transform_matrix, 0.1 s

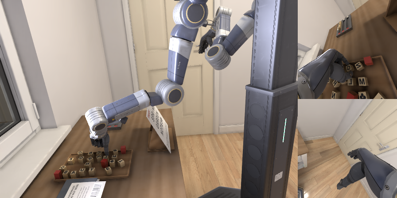R 422 -165 335, 0 0 -100, 100 0 0, 96, tips 15 -12 123, 21 106 124, 4 106 125, -13 107 122, -28 104 102. L 245 568 29, 0 0 -100, -99 15 0, 12, tips 15 -28 124, 15 -66 125, 7 -43 74, -10 -40 66, -21 -39 60. Base. Camera -587 724 550, 85 -40 -34, -46 -88 -10
right matrix: 0.000 1.000 -0.002 0.422 1.000 0.000 -0.003 -0.165 -0.003 -0.002 -1.000 0.335; gripper: 0.096; thumb: 0.015 -0.012 0.123; index: 0.021 0.106 0.124; middle: 0.004 0.106 0.125; ring: -0.013 0.107 0.122; little: -0.028 0.104 0.102
left matrix: -0.150 -0.989 -0.003 0.245 -0.989 0.150 0.001 0.568 0.000 0.003 -1.000 0.029; gripper: 0.012; thumb: 0.015 -0.028 0.124; index: 0.015 -0.066 0.125; middle: 0.007 -0.043 0.074; ring: -0.010 -0.040 0.066; little: -0.021 -0.039 0.060
base: 0.000 0.000 0.000

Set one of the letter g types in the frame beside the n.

right matrix: 0.000 1.000 -0.001 0.422 1.000 0.000 -0.002 -0.165 -0.002 -0.001 -1.000 0.335
left matrix: -0.150 -0.989 -0.004 0.245 -0.989 0.150 0.000 0.568 0.000 0.004 -1.000 0.029; gripper: 0.007; thumb: 0.015 -0.032 0.124; index: 0.015 -0.062 0.125; middle: 0.007 -0.043 0.073
